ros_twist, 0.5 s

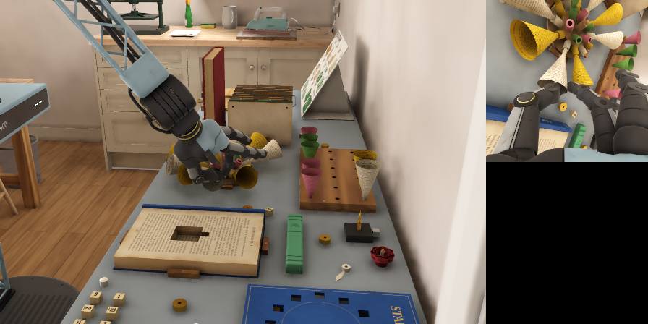R 731 -144 905, 31 56 -77, 77 33 55, 0, tips 0 -12 175, 30 96 176, 0 8 178, -30 102 174. Base. Camera 831 -1224 1379, -4 92 -38, 100 4 0

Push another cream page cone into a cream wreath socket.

twist: {linear: {x: 0.003, y: 0.023, z: -0.009}, angular: {x: 0.00, y: 0.00, z: 0.00}}
gripper: {position: 0.000}
thumb: {thumb_x: 0.000, thumb_y: 0.000, thumb_z: 0.000}
index: {index_x: 0.000, index_y: 0.000, index_z: 0.000}
middle: {middle_x: 0.000, middle_y: 0.000, middle_z: 0.000}
ring: {ring_x: 0.000, ring_y: 0.000, ring_z: 0.000}
cmd_vel: {linear: {x: 0.000, y: 0.000}, angular: {z: 0.000}}
